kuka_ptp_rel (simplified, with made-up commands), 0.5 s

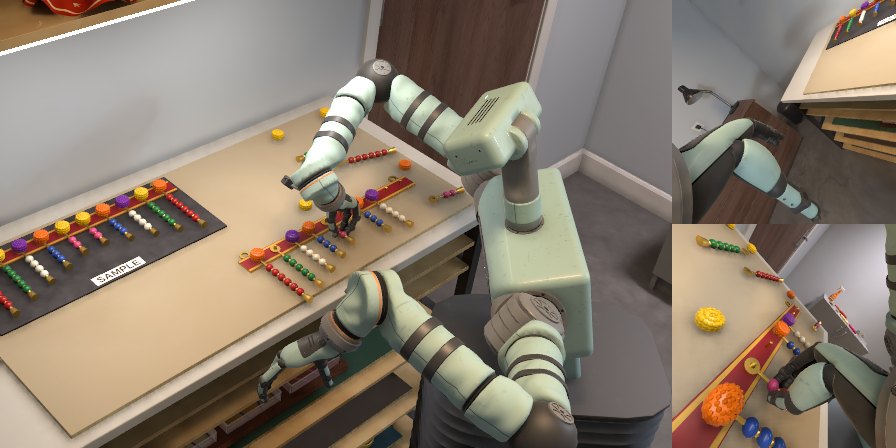R joints 118 63 -98 115 -107 132 -20, 411 -213 25, 0 0 -100, -73 -68 0, 10, tips 12 27 104, 17 50 106, 4 51 105. L joints 137 111 -95 123 115 -98 87, 476 374 181, 0 0 -100, -96 -29 0, 81, tips 13 10 103, 18 -89 104, 3 -90 105. Torso joints 132. Base. Camera 485 1325 1227, -3 -79 -61, -100 -3 9

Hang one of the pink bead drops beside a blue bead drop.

R: PTP_REL {A1 -0.25, A2 -0.14, A3 0.00, A4 -0.08, A5 -0.07, A6 -0.24, A7 0.18}
R: GRIP(11.8)
R: SET_thumb({thumb_x -2.4, thumb_y -18.4, thumb_z 6.4})
R: SET_index({index_x 0.5, index_y 13.4, index_z 4.8})
R: SET_middle({middle_x -0.2, middle_y 5.6, middle_z 2.0})
